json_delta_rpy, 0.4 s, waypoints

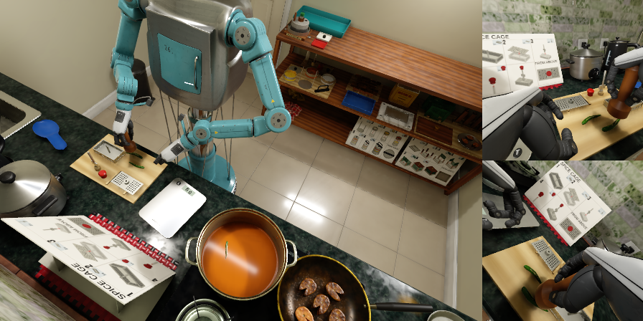R 390 -84 973, 0 0 -100, 98 19 0, 17, tips 17 30 124, 23 60 124, 5 64 124. L 373 71 959, -1 -63 -78, -100 1 0, 11, tips 18 -28 107, 18 -65 108, 7 -44 74. Base. Camera 828 612 1841, -55 -23 -80, -49 87 9

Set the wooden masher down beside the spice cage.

{"right": {"position": {"x": 47.8, "y": -64.9, "z": 50.0}, "rotation": {"roll": -0.1, "pitch": -0.1, "yaw": -0.1}, "grip": 0.01, "thumb": {"thumb_x": -0.1, "thumb_y": 20.3, "thumb_z": -7.0}, "index": {"index_x": -1.0, "index_y": -5.1, "index_z": -1.0}, "middle": {"middle_x": 0.0, "middle_y": -10.5, "middle_z": -3.5}}, "left": {"position": {"x": 2.6, "y": -74.2, "z": -26.0}, "rotation": {"roll": 0.9, "pitch": -0.1, "yaw": 5.2}, "thumb": {"thumb_x": -0.1, "thumb_y": 0.1, "thumb_z": 0.0}, "index": {"index_x": 0.0, "index_y": 0.1, "index_z": -0.1}, "middle": {"middle_x": 0.0, "middle_y": 0.1, "middle_z": -0.1}}, "base": {"forward": 0.0, "left": 0.5, "turn_left": 0.0}}
